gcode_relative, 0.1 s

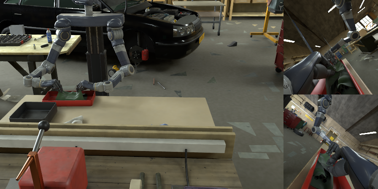R 412 -173 893, -5 64 -76, -5 76 64, 0, tips 15 39 125, 23 48 125, 8 48 126, -10 43 56, -22 42 51. L 410 -39 896, -6 -77 -64, 4 64 -77, 0, tips 14 -41 126, 24 -49 125, 7 -49 127, -10 -42 56, -22 -41 51. Base. Camera 2271 531 1744, -90 -5 -43, -5 100 -1

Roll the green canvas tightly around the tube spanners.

T2 G91 G1 X-0.2 Y0.6 Z-1.6
